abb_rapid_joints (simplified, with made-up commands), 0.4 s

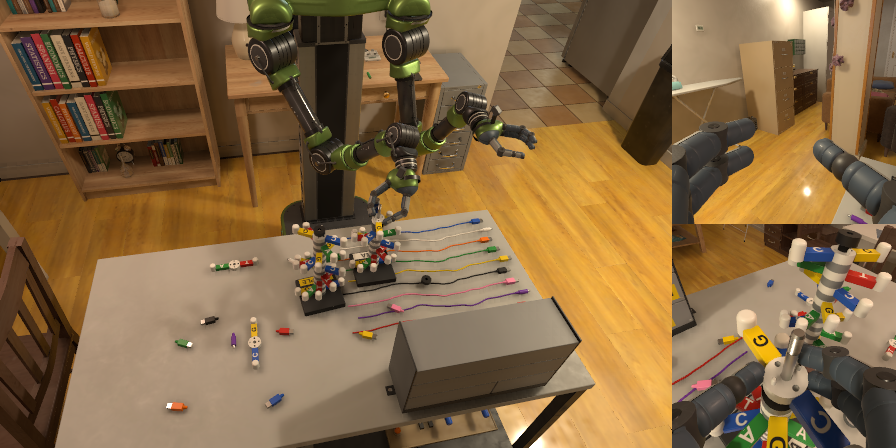R joints -38 34 99 -35 -83 130, 660 0 992, 55 -66 -50, -67 -71 21, 26, tips 0 -23 145, 12 17 146, -12 23 147. L joints 28 9 141 34 -71 68, 571 437 1099, 81 58 -2, 57 -81 -14, 43, tips 0 31 145, 12 -30 146, -12 -30 146. Torso joints 460. Base. Camera 1475 -298 1837, -68 15 -72, 19 98 2
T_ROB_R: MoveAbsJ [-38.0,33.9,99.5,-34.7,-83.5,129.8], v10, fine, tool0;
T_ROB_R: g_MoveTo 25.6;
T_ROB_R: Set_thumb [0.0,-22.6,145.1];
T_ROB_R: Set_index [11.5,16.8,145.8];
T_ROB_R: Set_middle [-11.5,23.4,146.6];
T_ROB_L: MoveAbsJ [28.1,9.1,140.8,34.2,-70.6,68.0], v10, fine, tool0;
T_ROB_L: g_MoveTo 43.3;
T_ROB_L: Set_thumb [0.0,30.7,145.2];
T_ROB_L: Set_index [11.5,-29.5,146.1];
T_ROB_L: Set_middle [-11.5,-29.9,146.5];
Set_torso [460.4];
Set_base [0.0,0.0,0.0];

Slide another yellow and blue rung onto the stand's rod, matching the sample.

T_ROB_R: MoveAbsJ [-38.0,32.5,98.8,-34.7,-81.8,130.9], v40, fine, tool0;
T_ROB_R: g_MoveTo 10.9;
T_ROB_R: Set_thumb [0.0,-19.8,144.3];
T_ROB_R: Set_index [11.5,16.7,145.9];
T_ROB_R: Set_middle [-11.5,19.5,145.7];
T_ROB_L: g_MoveTo 43.7;
T_ROB_L: Set_thumb [0.0,31.0,145.3];
T_ROB_L: Set_index [11.5,-29.1,146.0];
T_ROB_L: Set_middle [-11.5,-29.1,146.4];
